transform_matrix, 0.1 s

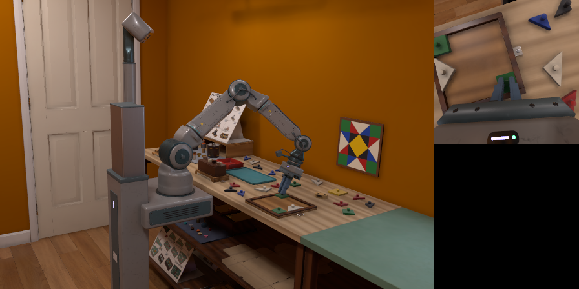R 474 -200 36, -39 8 -92, 20 98 0, 12. Base. Camera -696 -1499 604, 53 82 -21, 85 -53 2
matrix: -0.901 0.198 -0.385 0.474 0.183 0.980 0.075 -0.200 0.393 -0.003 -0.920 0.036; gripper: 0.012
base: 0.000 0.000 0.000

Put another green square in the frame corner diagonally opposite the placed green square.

matrix: -0.901 0.199 -0.385 0.474 0.183 0.980 0.076 -0.200 0.393 -0.002 -0.920 0.034; gripper: 0.000
